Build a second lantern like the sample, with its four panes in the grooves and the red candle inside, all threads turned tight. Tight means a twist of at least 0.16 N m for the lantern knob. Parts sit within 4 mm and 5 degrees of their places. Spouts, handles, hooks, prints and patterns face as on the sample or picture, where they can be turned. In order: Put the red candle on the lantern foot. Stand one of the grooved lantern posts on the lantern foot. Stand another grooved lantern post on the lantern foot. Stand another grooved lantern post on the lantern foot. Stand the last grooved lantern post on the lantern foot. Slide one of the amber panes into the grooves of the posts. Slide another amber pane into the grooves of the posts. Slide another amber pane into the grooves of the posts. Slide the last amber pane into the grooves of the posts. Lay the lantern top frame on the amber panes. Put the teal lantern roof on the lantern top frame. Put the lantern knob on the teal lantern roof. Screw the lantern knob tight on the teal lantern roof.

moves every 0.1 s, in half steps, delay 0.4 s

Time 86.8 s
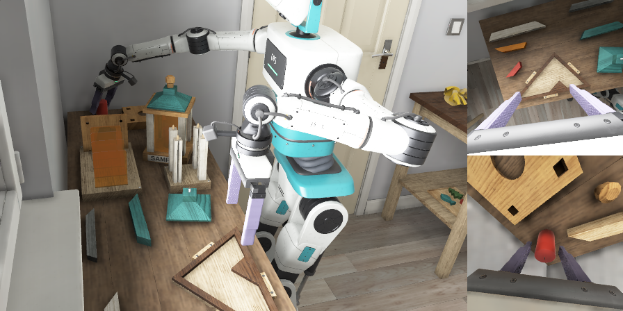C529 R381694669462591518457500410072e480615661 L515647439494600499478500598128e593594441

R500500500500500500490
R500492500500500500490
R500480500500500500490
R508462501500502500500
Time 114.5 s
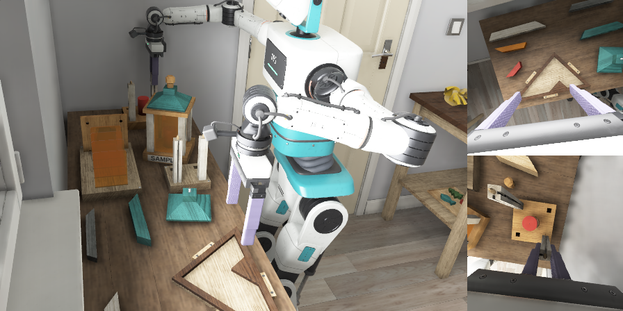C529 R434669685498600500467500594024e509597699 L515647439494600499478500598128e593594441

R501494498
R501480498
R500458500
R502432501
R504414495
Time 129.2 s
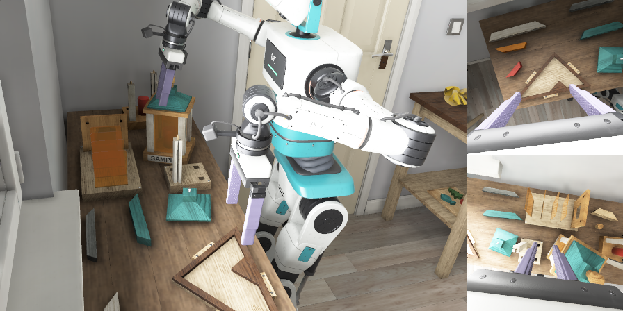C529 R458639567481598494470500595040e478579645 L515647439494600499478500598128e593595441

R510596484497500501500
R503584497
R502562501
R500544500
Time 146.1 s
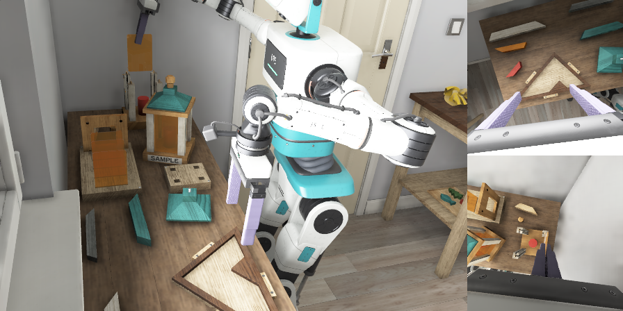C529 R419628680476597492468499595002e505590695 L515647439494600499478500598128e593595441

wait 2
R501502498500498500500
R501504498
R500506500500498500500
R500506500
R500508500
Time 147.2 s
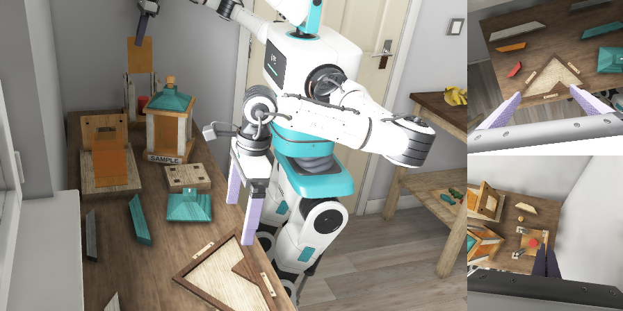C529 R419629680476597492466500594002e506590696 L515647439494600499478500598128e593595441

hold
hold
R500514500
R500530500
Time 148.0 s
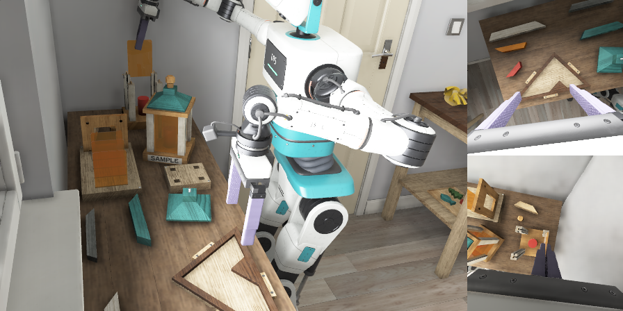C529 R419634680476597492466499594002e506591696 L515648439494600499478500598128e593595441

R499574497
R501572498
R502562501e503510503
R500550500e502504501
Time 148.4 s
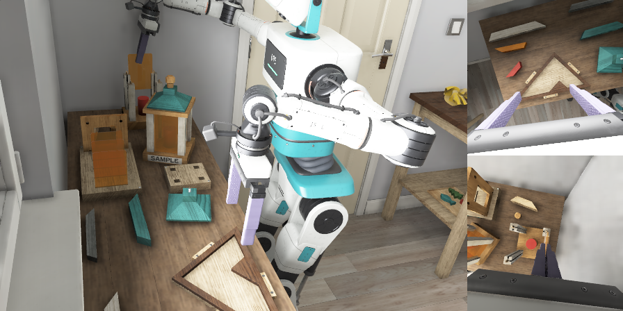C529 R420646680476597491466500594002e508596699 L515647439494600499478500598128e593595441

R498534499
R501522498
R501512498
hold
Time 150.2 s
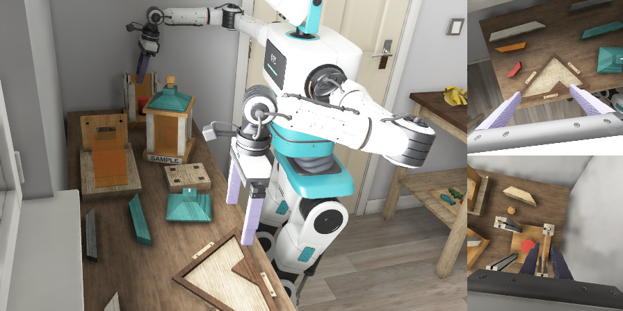C529 R419665680476597492466500594030e510600700 L515647439494600499478500598128e593595441

R494464411
R495486397500502500500
R495504391
R495510391e463490466
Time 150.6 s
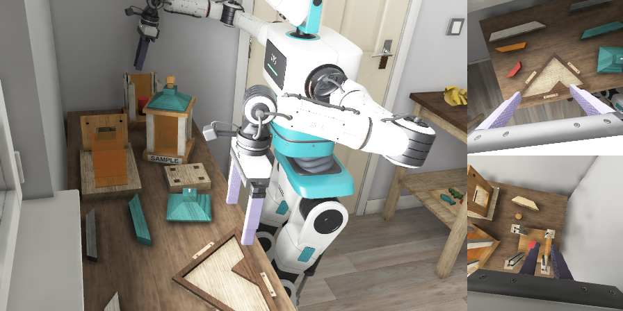C529 R419649675476597491467500594030e508597699 L515647439494600499478500598128e593595441

R495512391e462484462
R494510392e460490457
R495510391500502500500
R495510391
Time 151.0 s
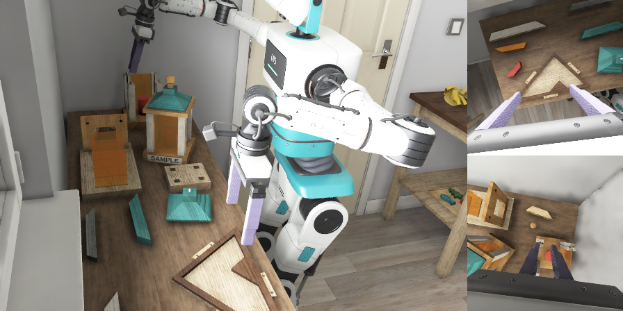C529 R418647653476597492467500595030e501595693 L515647439494600499478500598128e593595441

R494510392
R494510392
R494512392498502499500
R494512392
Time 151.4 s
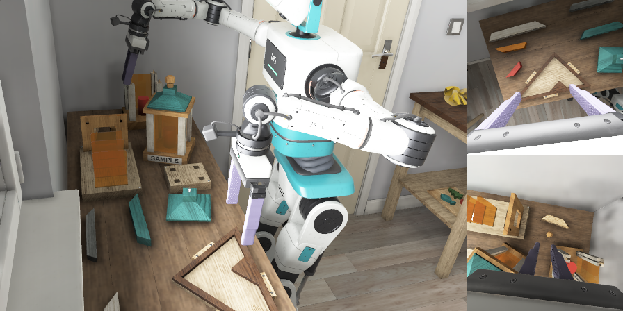C529 R417649632476597492468499595030e492592683 L515647439494600499478500598128e593595441

R495510391
R495510391499500502500e474492415
R495510391
R494512392
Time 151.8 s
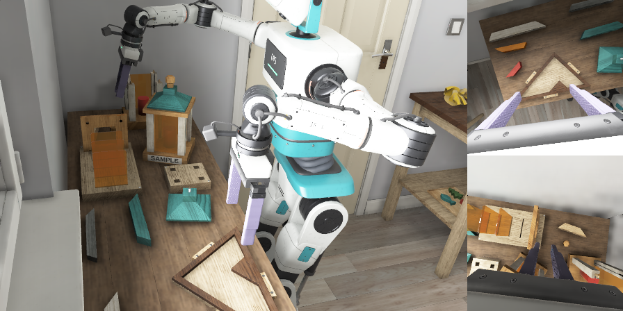C529 R416652605476597492469500595030e482592668 L515647439494600499478500598128e593595441

R493522394499502502500
R495532403
R496548431
R498562463
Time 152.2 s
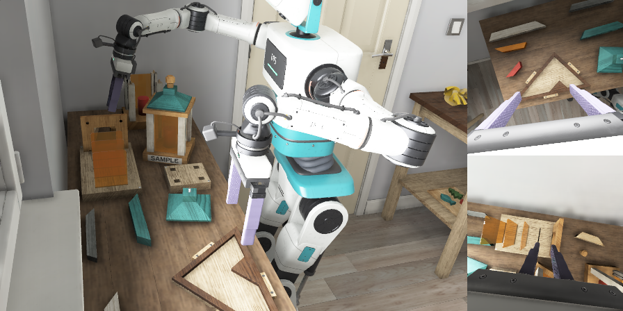C529 R414654581476597493470500595030e476591649 L515647439494600499478500598128e593595441

R498560487
R499548497
R500536500
R500528500
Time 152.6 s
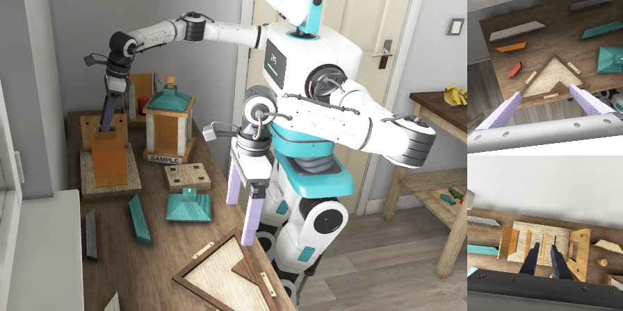C529 R413663563475597493471499596030e475595629 L515648439494600499478500598128e593595441

R500516500
hold
hold
hold
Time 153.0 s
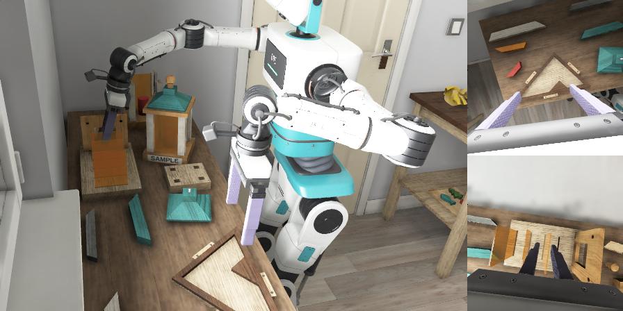C529 R413672562475597493470500596030e474601627 L515647439494600499478500598128e593595441

hold
R499500502500500500470
hold
R500500500
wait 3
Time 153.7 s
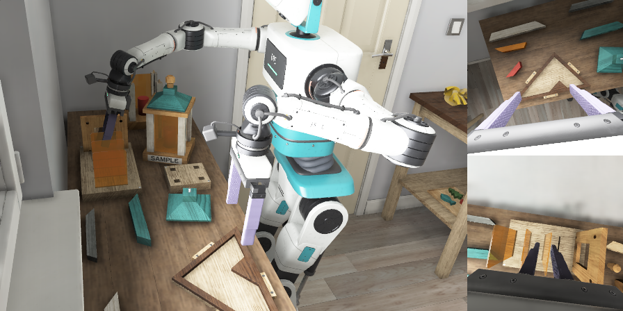C529 R413674562475596492470500596030e474602627 L515647439494600499478500598128e593595441

R500492500
R500480500
R500460500
R499438502501502498500
R499418508501510498500
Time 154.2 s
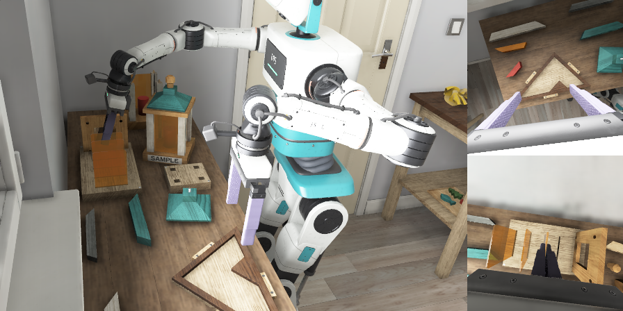C529 R413674562475596492470500596002e474602627 L515647439494600499478500598128e593595441

R501406517500520500500
R501404530500528500500
R499410542500534500500
R498420556500538500500
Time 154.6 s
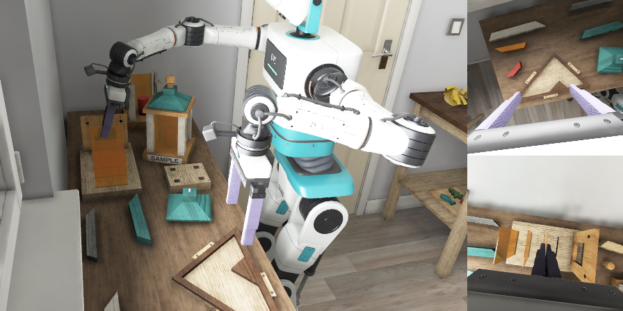C529 R413665562475597493471500596002e474598627 L515647439494600499478500598128e593595441

R499432567500538500500
R499442578500538500500
R498454586500538500500
R499464590501536498500
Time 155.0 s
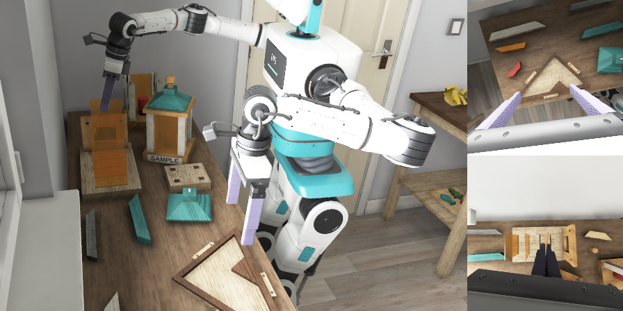C529 R413647567474597497487500599002e476587629 L515647439494600499478500598128e593595441

R498474594501536498500
R499478597502538501500
R499482597502538501500
R500482595500538500500
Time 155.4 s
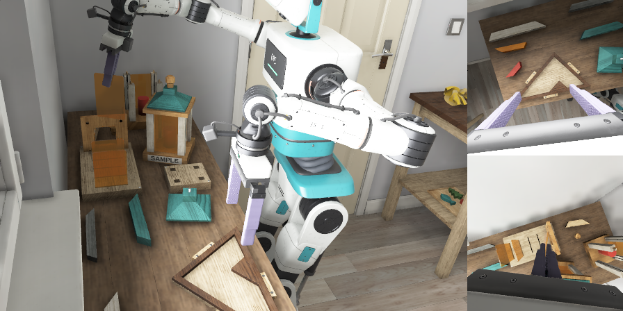C529 R413632585474596505520501598002e477580639 L515648439494600499478500598128e593595441

R500482595501538498500
R499482597501538498500
R499482597500536500500
R501482597502536501500
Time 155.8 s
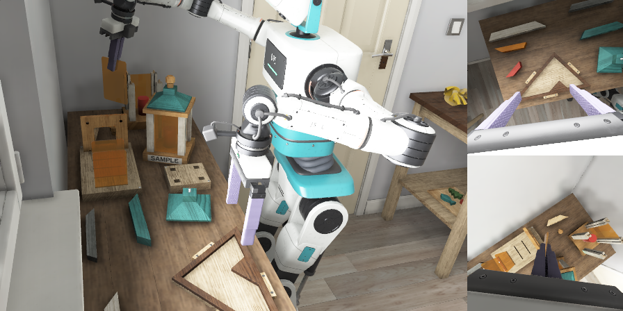C529 R412627606476596512546500589002e480578650 L515647439494600499478500598128e593595441

R501482597502538501500
R500482595500538500500
R500482595500538500500
R500488595502534501500e513492519
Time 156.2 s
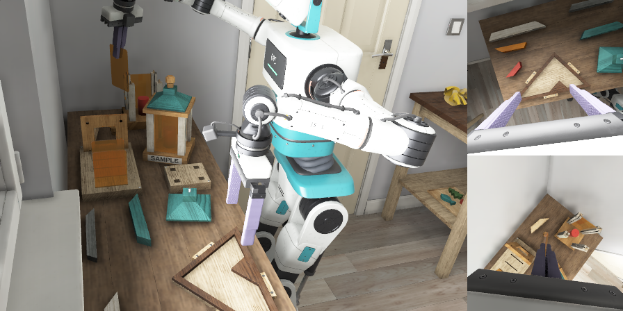C529 R412623627481597517569500572002e483577659 L515648439494600499478500598128e593595441

R501498597502530501500
R500516580502522501500
R500538551500512500500
R499546523
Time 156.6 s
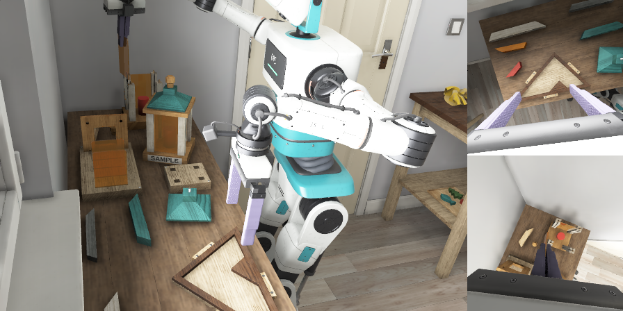C529 R413619648487597522587500549002e485576665 L515647439494600499478500598128e593595441

R500536506
R500522500
R501510498
hold
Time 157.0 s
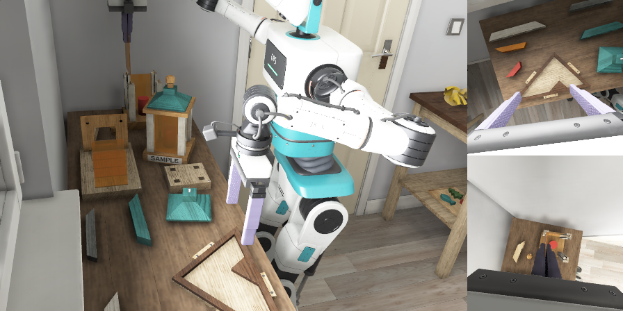C529 R413622665491597524594500534002e487578671 L515647439494600499478500598128e593595441

hold
hold
hold
R500500500
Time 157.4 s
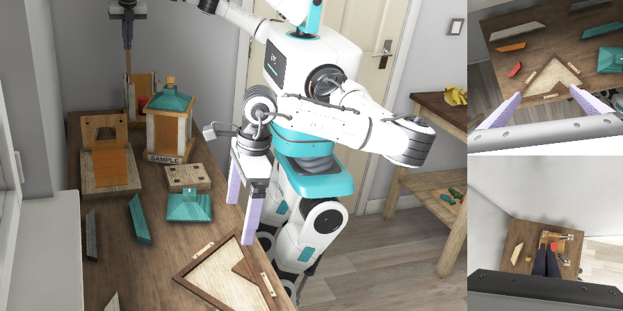C529 R413628666491597524594500534002e488581673 L515647439494600499478500598128e593595441

R498502499
R498506499
R500506500
R500508500
R500508500
R500510500
R502512501
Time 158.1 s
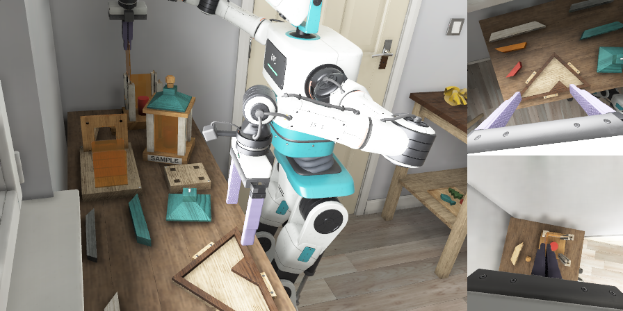C529 R412628666491597524594500534002e488581673 L515647439494600499478500598128e593595441

R500500500500500500500
hold
hold
hold
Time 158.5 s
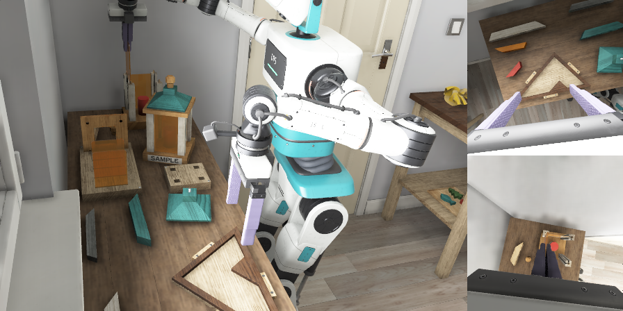C529 R412630666491596525594501534002e488581673 L515647439494600499478500598128e593595441

hold
hold
R499500502501500498500
R499496502
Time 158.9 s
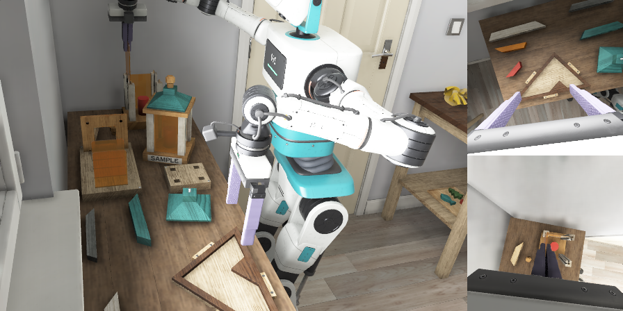C529 R412630666491596525594501534002e488581673 L515648439494600499478500598128e593595441

R500494500
hold
hold
R500498500
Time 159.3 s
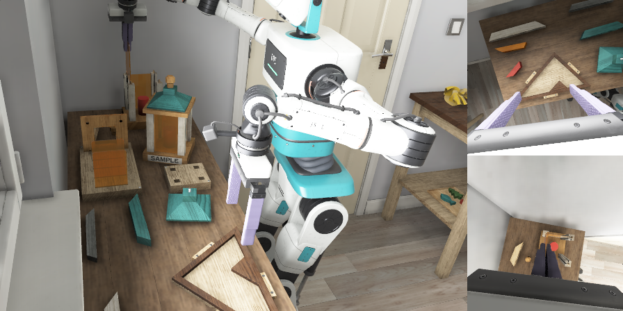C529 R412630666491597525594500534002e488581673 L515647439494600499478500598128e593595441

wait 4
R500498500
R500500500
R500502500
R500506500
R500510500
R500512500
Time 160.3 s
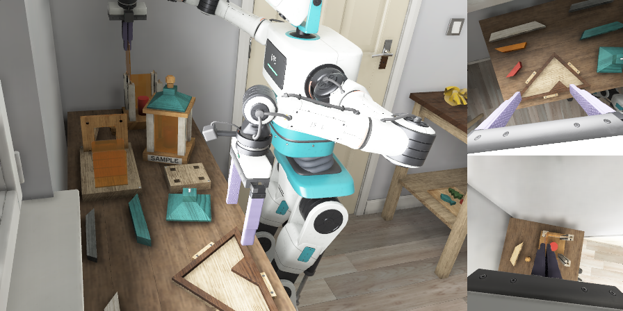C529 R412629666491596525594500534002e488581673 L515647439494600499478500598128e593595441

R500510500
R500506500
hold
hold
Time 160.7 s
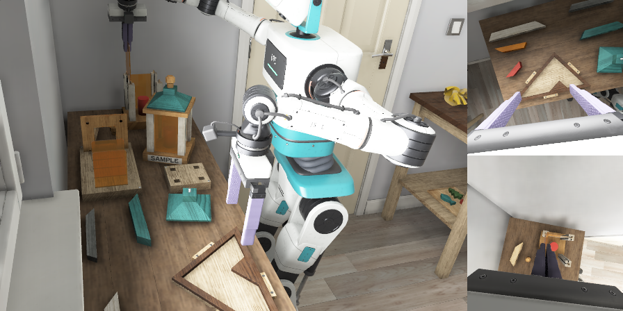C529 R412630666491596525594500534002e488581673 L515647439494600499478500598128e593595441

hold
R500514500
R502532501
R500552500
R501566498
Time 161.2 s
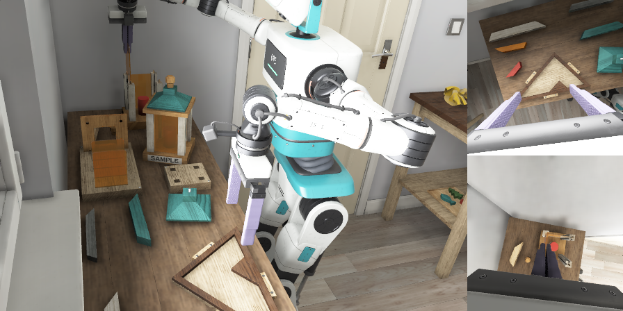C529 R412631666491596525594500534002e488582673 L515647439494600499478500598128e593595441

R500574500
R500576500
R501574498
R500572500
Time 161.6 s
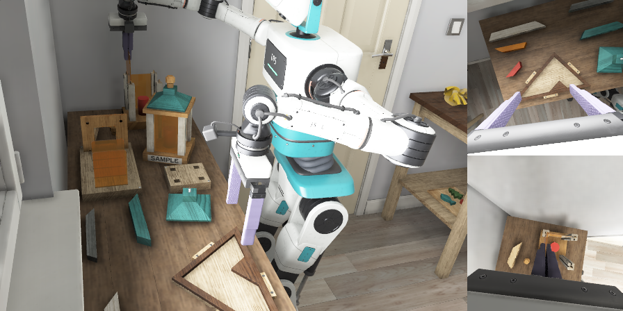C529 R412640666491596525594500534002e488585675 L515647439494600499478500598128e593595441

R500562500
R500550500
R500534500
R502524501
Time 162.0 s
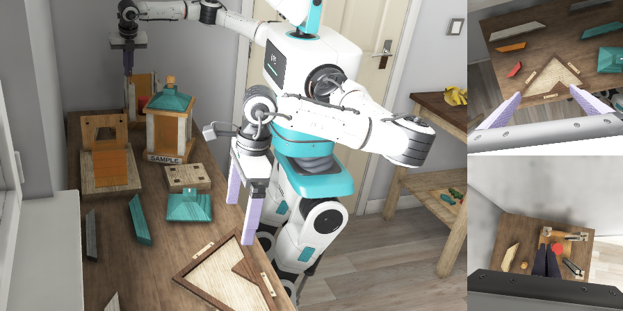C529 R413656666492596525594500534002e488592677 L515647439494600499478500598128e593595441

R501512498
hold
hold
R500502500
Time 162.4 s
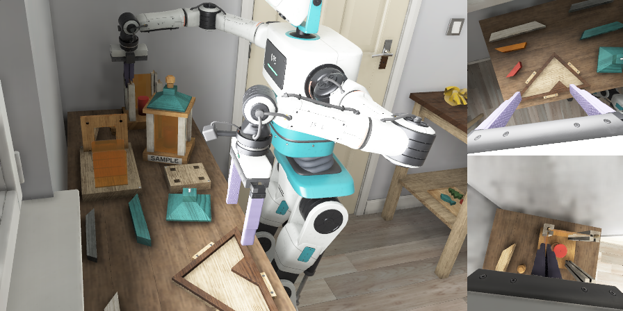C529 R412666666491596525594500534002e488596678 L515647439494600499478500598128e593595441

R500502500499500502528
hold
hold
hold
hold
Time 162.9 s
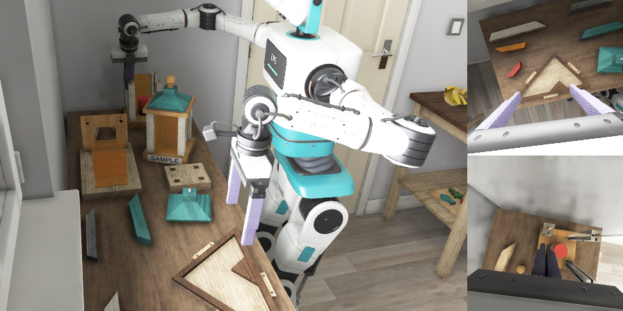C529 R413667666491596525594500534002e487597678 L515647439494600499478500598128e593595441

hold
R499496502
R499484502501500498500
R499468502
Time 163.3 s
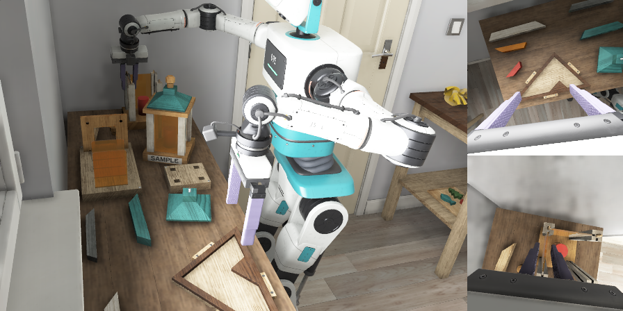C529 R413668665491596525594500534030e488597678 L515648439494600499478500598128e593595441

R501442498501500498500
R501420490501498498500
R501420465500490500500e496462486
R501438439500480500500e494466481
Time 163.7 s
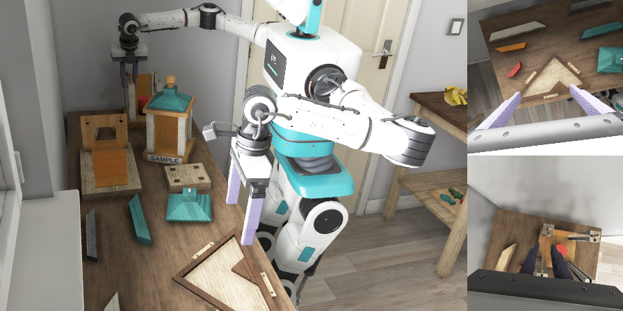C529 R412665666491596525594500534030e488596678 L515647439494600499478500598128e593595441

R502464420500472500500
R503486408500466500500
R503500404500464500500
R503506404500462500500
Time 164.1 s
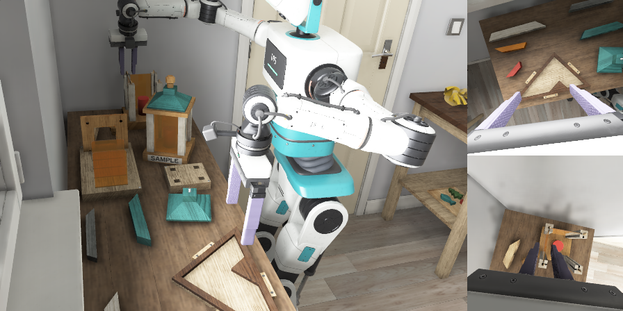C529 R413650661490596524592500539030e487590676 L515647439494600499478500598128e593595441

R503510404500462500500
R502510406500462500500
R502510406498462499500
R503510404498462499500
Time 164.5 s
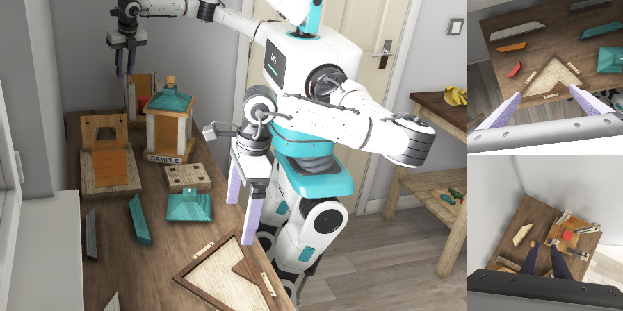C529 R413646643485596522582499558030e485587671 L515647439494600499478500598128e593595441

R505510405500464500500
R505510405500464500500
R503510404498462499500e486496449
R503510404498462499500e488496447
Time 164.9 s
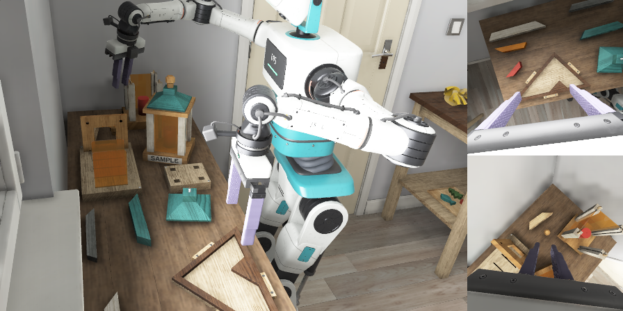C529 R414649620479596516558499581030e481588664 L515647439494600499478500598128e593595441

R503508404500462500500e489506446
R505510405500462500500e489510444
R505508405498464499500
R505510405498464499500
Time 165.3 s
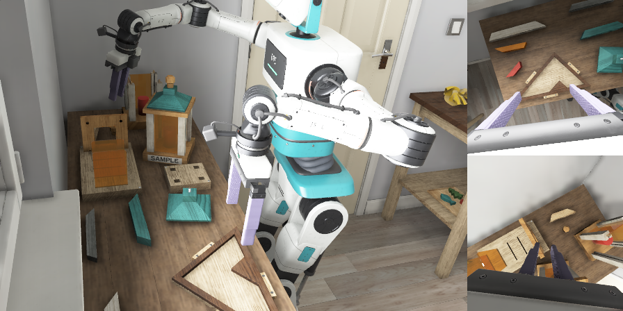C529 R415651599476597510533499594030e478588653 L515648439494600499478500598128e593595441

R505510403499462502500
R505512405499462502500
R505520405498464499500
R505532409498468499500
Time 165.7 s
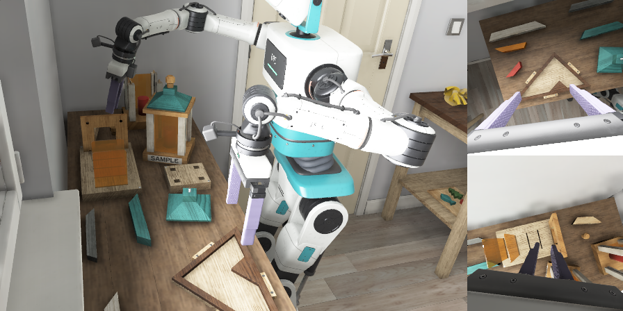C529 R416653577475597502505499600030e475589640 L515647439494600499478500598128e593595441

R503548434499480502500
R500560462499490502500
R499558485
R499550496
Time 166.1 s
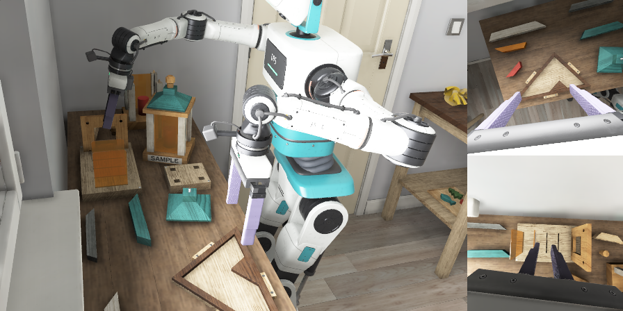C529 R417657556476597495478499597030e475592624 L515647439494600499478500598128e593595441

R500538500
R500526500
R500514500
hold
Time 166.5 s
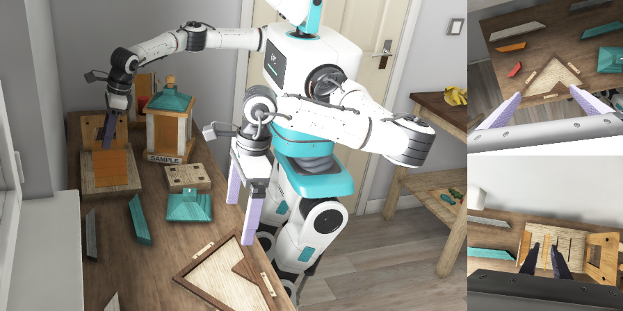C529 R417669549475597493470499596030e476599615 L515647439494600499478500598128e593595441

hold
hold
R499500502500500500470
hold
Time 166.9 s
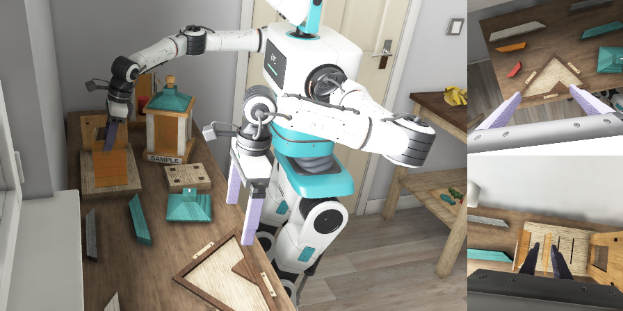C529 R417674549475597493470499596030e476602615 L515647439494600499478500598128e593595441

R500500500
hold
hold
hold
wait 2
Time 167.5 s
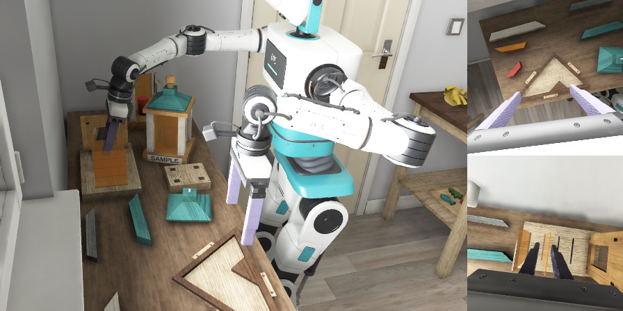C529 R417674549475597493470499596029e476602616 L515647439494600499478500598128e593595441

R500492500
R500480500
R500462500
R499444502
R500426506
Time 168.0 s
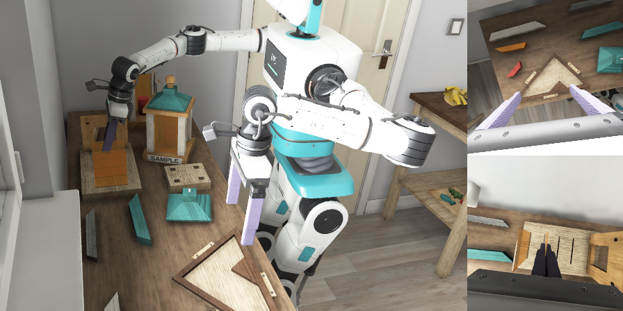C529 R417674549475597493471500596002e476602615 L515647439494600499478500598128e593595441

R502410513
R504404525
R504404539500498500500
R504414556
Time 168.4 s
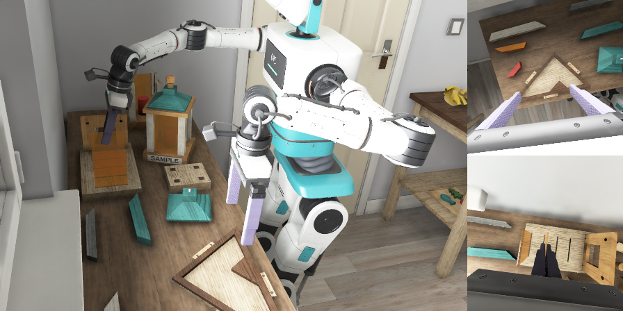C529 R417666549475597493471500596002e476599616 L515647439494600499478500598128e593595441

R506426570
R509440581
R510450590501498498500
R510464596
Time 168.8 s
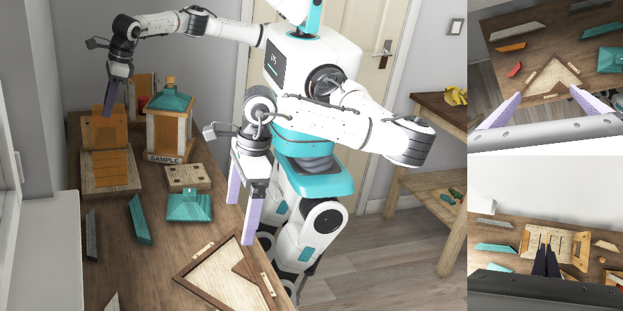C529 R418643556475596492470500595002e476588622 L515648439494600499478500598128e593595441

R511474599
R510480601
R510480601
R510482601501498498500
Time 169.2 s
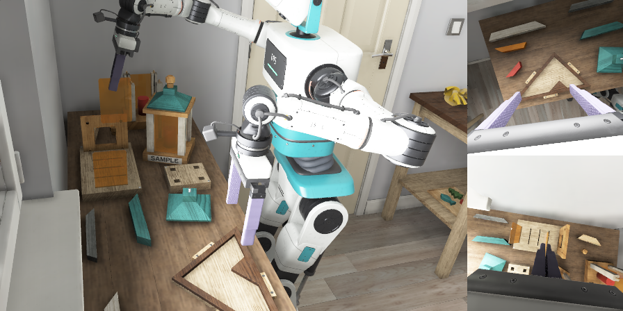C529 R420631574475596492469500595002e477582639 L515648439494600499478500598128e593595441

R510482602e533498577
R510482602
R512482601502500501500
R510482601
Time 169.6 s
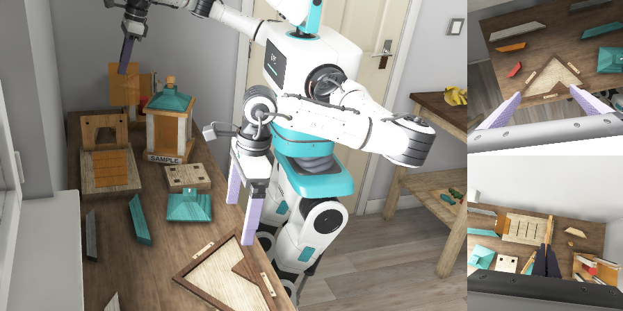C529 R422626596475596492469500595002e481581658 L515647439494600499478500598128e593595441

R510480602
R510482602501498498500
R510484601
R509490598
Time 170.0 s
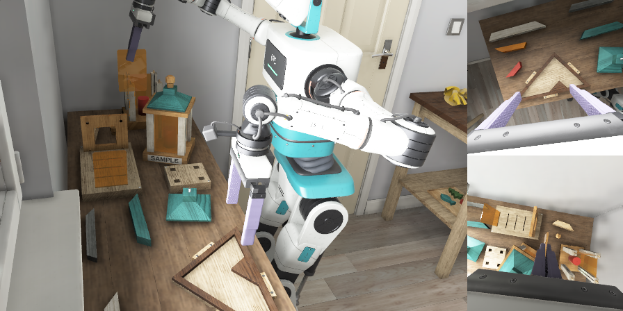C529 R425622619475596492468499595002e489582675 L515647439494600499478500598128e593595441

R510502594
R509520575
R504540544
R501544517e516512516
